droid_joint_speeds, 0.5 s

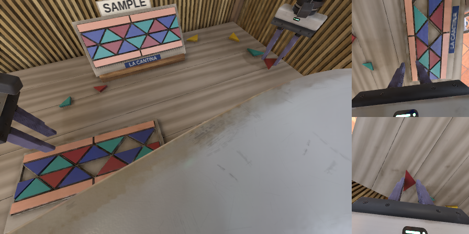R joints 75 92 -70 83 90 -95 -114, 349 -623 914, 0 -1 -100, 97 25 0, 40. L joints 102 46 -98 110 -82 88 -37, 428 190 917, 0 0 -100, -98 18 0, 37. Torso joints 317. Base. Camera 128 -35 1270, 44 -27 -86, -52 -86 0

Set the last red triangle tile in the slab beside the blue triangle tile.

[-0.01, 0.00, 0.06, 0.97, 0.10, -0.02, 1.19, 0.99, 0.02, -0.20, -0.05, -0.36, 0.05, -0.02, 0.17, 0.66, 0.000, 0.000, 0.000, 0.000]
